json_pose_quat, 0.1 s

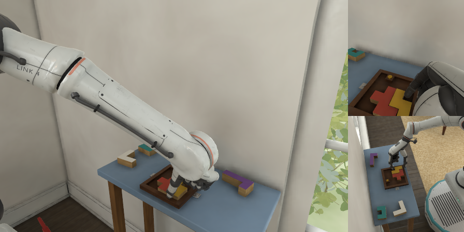R 511 -249 48, 7 45 -89, 99 -15 1, 39, tips 21 25 176, 21 108 178, 9 62 103, -14 60 90, -30 56 82. Camera -11 -526 485, 83 47 -32, 49 -87 -1
{"arm": {"position": [0.511, -0.249, 0.048], "rotation": [0.151, -0.735, -0.636, -0.181], "gripper": 0.039, "thumb": [0.021, 0.025, 0.176], "index": [0.021, 0.108, 0.178], "middle": [0.009, 0.062, 0.103], "ring": [-0.014, 0.060, 0.090], "little": [-0.030, 0.056, 0.082]}}

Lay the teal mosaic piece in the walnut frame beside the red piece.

{"arm": {"position": [0.520, -0.235, 0.061], "rotation": [0.148, -0.760, -0.605, -0.185], "gripper": 0.042, "thumb": [0.021, 0.022, 0.176], "index": [0.021, 0.111, 0.178], "middle": [0.009, 0.062, 0.105], "ring": [-0.014, 0.059, 0.092], "little": [-0.030, 0.056, 0.084]}}
